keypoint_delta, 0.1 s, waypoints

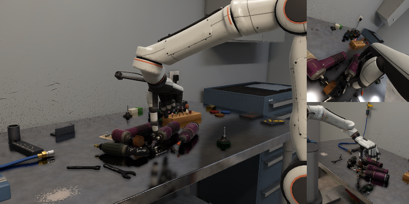R 30 262 991, 6 98 19, 34 -20 92, 67, tips 22 6 177, 21 127 178, 9 62 105, -14 57 94, -31 55 84. Camera 347, 0 19 98, 100 -1 0

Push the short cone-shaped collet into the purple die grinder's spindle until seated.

R498501501502499508510499494t500501500i500500500m500500499r500500500l500500500
